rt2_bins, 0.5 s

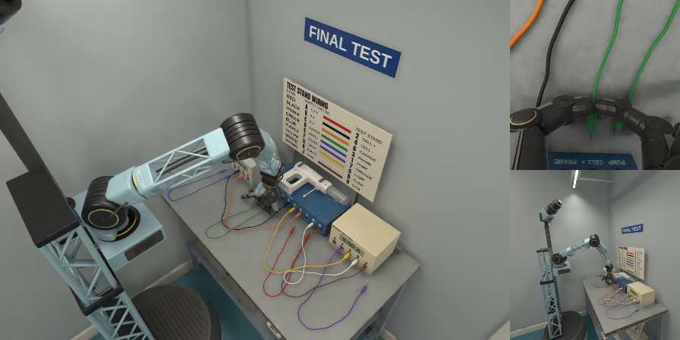R 674 -77 7, -7 12 -99, -13 98 12, 0, tips 0 -13 158, 30 123 159, 0 7 160, -30 123 158. Camera -34 -911 1326, 45 56 -69, 76 -65 -4

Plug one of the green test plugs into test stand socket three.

0 128 127 142 127 127 126 255 128 129 128 128 118 134 128 126 127 128 120 134
